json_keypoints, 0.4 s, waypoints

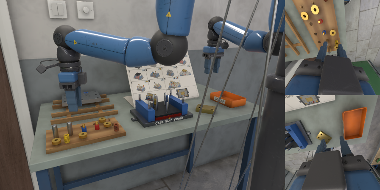R 379 -242 186, 0 0 -100, -9 -100 0, 47. L 336 446 143, 1 0 -100, -88 47 -1, 36. Base. Camera -325 536 384, 84 -45 -31, -47 -88 -1
{"right": {"points": [379.3, -242.1, 305.8, 381.9, -208.9, 185.8, 376.2, -275.3, 185.8]}, "left": {"points": [335.2, 446.9, 263.2, 311.2, 459.6, 143.1, 360.6, 433.4, 143.4]}, "base": [0.0, 0.0, 0.000]}

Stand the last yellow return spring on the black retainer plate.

{"right": {"points": [379.7, -241.3, 306.0, 382.2, -207.8, 186.1, 377.0, -274.2, 185.9]}, "left": {"points": [324.2, 488.3, 213.9, 299.1, 501.6, 94.1, 349.0, 476.5, 93.8]}, "base": [0.0, -0.2, 0.000]}
